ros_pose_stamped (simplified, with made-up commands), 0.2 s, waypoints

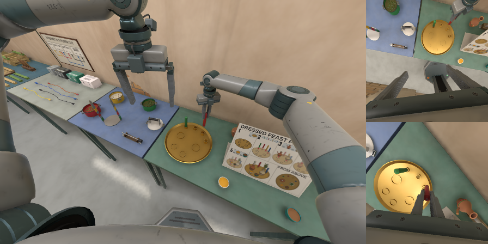R 710 -83 160, -5 -2 -100, 31 -95 0, 18. L 455 148 471, 0 0 -100, 0 -100 0, 128. Base. Camera 135 8 738, 66 7 -75, 10 -99 0
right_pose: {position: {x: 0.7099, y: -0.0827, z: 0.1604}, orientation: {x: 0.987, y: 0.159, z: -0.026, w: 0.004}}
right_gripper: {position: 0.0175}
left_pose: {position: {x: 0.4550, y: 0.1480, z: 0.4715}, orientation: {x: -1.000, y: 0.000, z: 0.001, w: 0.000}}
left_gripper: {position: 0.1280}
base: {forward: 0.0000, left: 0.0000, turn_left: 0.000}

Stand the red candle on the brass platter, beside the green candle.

right_pose: {position: {x: 0.7181, y: -0.0337, z: 0.1399}, orientation: {x: 0.987, y: 0.158, z: -0.017, w: 0.003}}
right_gripper: {position: 0.0000}
left_pose: {position: {x: 0.4549, y: 0.1481, z: 0.4711}, orientation: {x: -1.000, y: 0.000, z: 0.001, w: 0.000}}
base: {forward: 0.0003, left: 0.0002, turn_left: 0.001}
